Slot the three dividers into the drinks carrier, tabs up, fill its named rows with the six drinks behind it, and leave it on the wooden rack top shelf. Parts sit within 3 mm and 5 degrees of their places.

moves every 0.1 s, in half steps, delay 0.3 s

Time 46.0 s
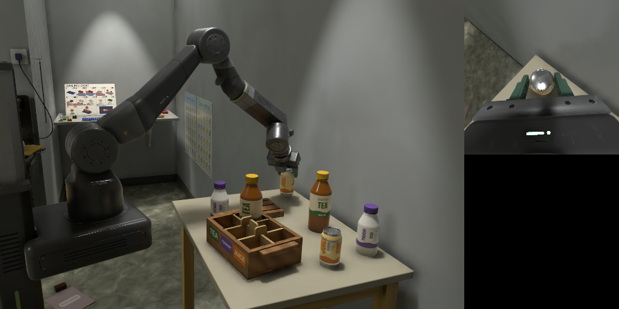C515 R555603587529573562590500457052e480489528

R498476394500516500500
R496484393500516500500
R494486392500514500500
R493484394500514500500
R489484393500516500500
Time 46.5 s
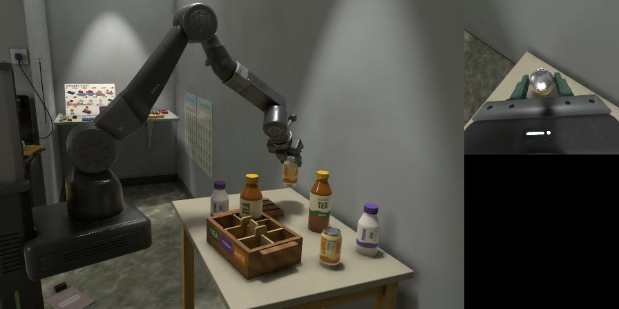C515 R555589566536573558585500447052e473475515

R483486395500516500500
R478486396500516500500
R473484396498516499500
R471484397498516499500
R467484399500514500500
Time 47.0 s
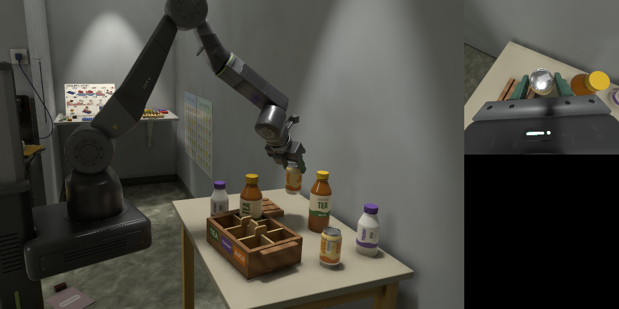C515 R553585536544573552576500435052e468468500

R460486402500514500500
R456486402500516500500
R452484404500516500500
R449484405500516500500
R446486407500516500500
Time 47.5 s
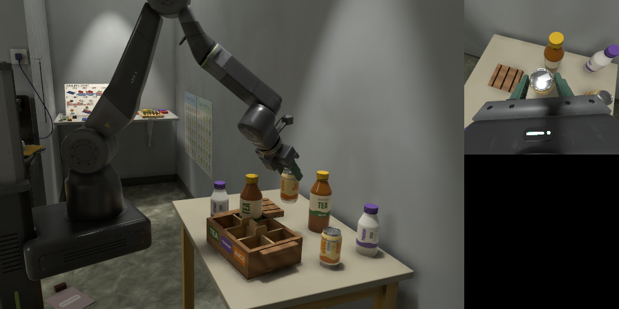C515 R544582508551573545566500425052e460462487

R444486411500514500500
R443486413499514502500
R443490413499514502500
R449512421498510499500
R459536436498506499500
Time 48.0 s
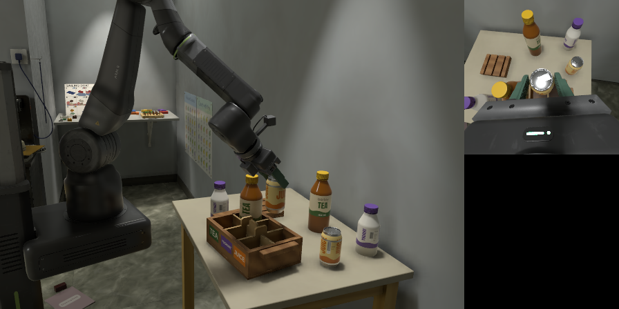C515 R531578482558573537554500416052e448456477

R476552462500504500500
R491548488
R498530499
R497508501
hold
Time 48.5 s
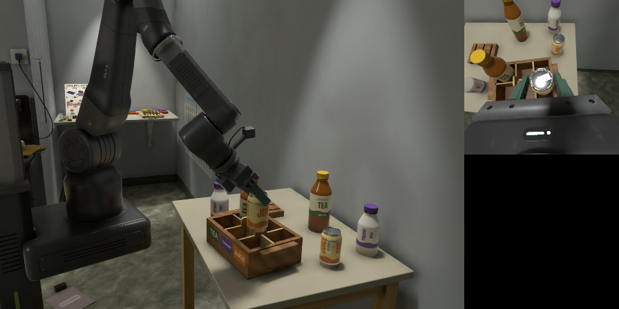C515 R519584463561573532547500412052e446457468

hold
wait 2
R498498503
R500498504
hold
hold
